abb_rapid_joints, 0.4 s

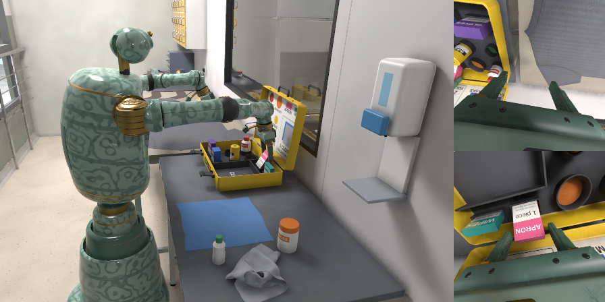R joints 103 6 -112 47 -104 83 -155, 670 -103 90, 16 -3 -99, 15 99 -1, 74. L joints 88 59 -72 111 101 -95 64, 551 270 182, 41 -11 -91, 28 96 1, 86. Torso joints 275. Base. Camera -50 -1287 663, 37 85 -38, 92 -39 3
T_ROB_R: MoveAbsJ [102.8,6.0,-112.3,46.6,-104.0,82.9,-154.8], vmax, fine, tool0;
T_ROB_R: g_MoveTo 74.2;
T_ROB_L: MoveAbsJ [88.1,59.1,-71.6,111.4,101.3,-95.0,63.6], vmax, fine, tool0;
T_ROB_L: g_MoveTo 85.8;
Set_torso [274.5];
Set_base [0.0,0.0,0.0];

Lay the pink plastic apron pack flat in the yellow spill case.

T_ROB_R: MoveAbsJ [102.9,6.3,-112.2,47.1,-104.0,82.7,-154.6], vmax, fine, tool0;
T_ROB_R: g_MoveTo 62.2;
T_ROB_L: MoveAbsJ [88.1,59.2,-71.6,111.4,101.3,-95.0,63.6], vmax, fine, tool0;
Set_base [0.0,0.1,0.0];
